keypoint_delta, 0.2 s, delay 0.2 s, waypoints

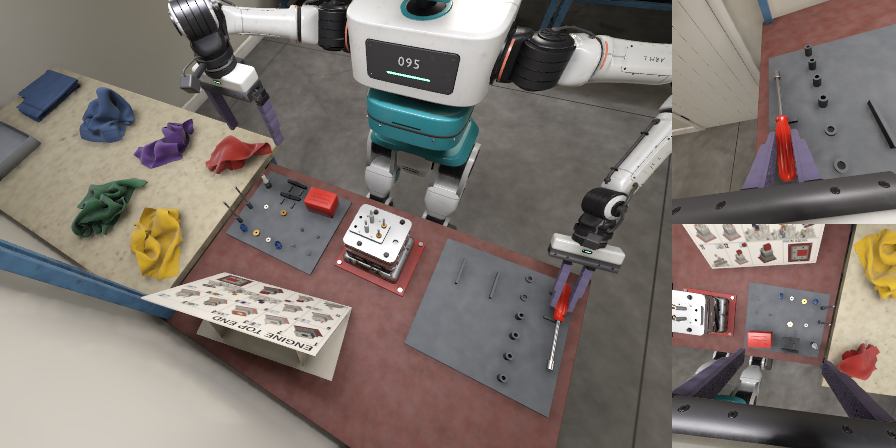R -272 507 536, 0 100 0, -88 0 48, 128. L 439 839 180, -20 73 -65, -89 14 43, 23. Base. Camera 866, -13 88 47, 99 15 0

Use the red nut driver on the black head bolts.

R500500499 L501499500481503509519498492 B500500500
